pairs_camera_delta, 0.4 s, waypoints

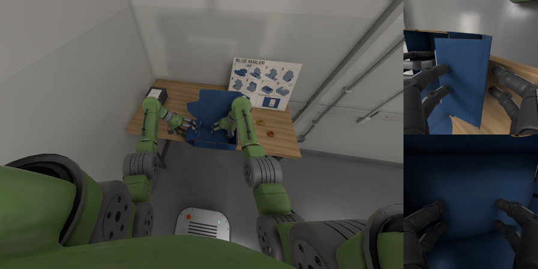R 112 -2 821, -28 50 82, -95 -25 -17, 72, tips 18 -44 146, 18 44 147, -18 44 147, -18 -44 146. L -68 -18 791, 67 47 58, -73 32 60, 63, tips 18 38 146, 18 -41 146, -18 -41 146, -18 37 147. Base. Head 8 56. Camera 1578, 0 -56 -83

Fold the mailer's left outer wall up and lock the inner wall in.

R: position x=+1 y=+13 z=+14 rotation rx=-0.7 ry=-1.5 rz=+1.0 grip=+9 thumb thumb_x=+0 thumb_y=-8 thumb_z=+1 index index_x=+0 index_y=+0 index_z=+0 middle middle_x=+0 middle_y=+0 middle_z=+0 ring ring_x=+0 ring_y=-17 ring_z=+0 | L: position x=+1 y=+0 z=+3 rotation rx=-0.1 ry=-0.2 rz=+0.1 grip=-1 thumb thumb_x=+0 thumb_y=+2 thumb_z=+0 index index_x=+0 index_y=+2 index_z=+0 middle middle_x=+0 middle_y=+2 middle_z=+0 ring ring_x=+0 ring_y=+2 ring_z=+0 | base forward=+0 left=+0 turn_left=+0.0 | head pan=-0.3 tilt=+0.0
